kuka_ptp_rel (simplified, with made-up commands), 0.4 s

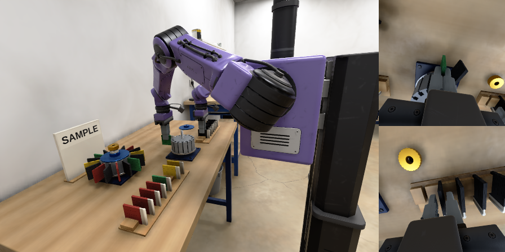R joints 111 64 58 117 -62 -88 67, 446 -270 902, 0 0 -100, 14 -99 0, 19. L joints 123 -14 35 69 -7 -68 72, 532 -46 933, 0 0 -100, 14 -99 0, 5. Torso joints 748. Base. Camera 13 627 1231, 48 -83 -29, -88 -48 -7

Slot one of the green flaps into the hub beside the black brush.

R: PTP_REL {A1 -0.13, A2 -0.09, A3 -0.10, A4 -0.09, A5 -0.19, A6 0.25, A7 -0.08}
L: PTP_REL {A1 -0.79, A2 -0.33, A3 -0.48, A4 -0.25, A5 -0.27, A6 0.79, A7 -0.31}
L: GRIP(0.3)
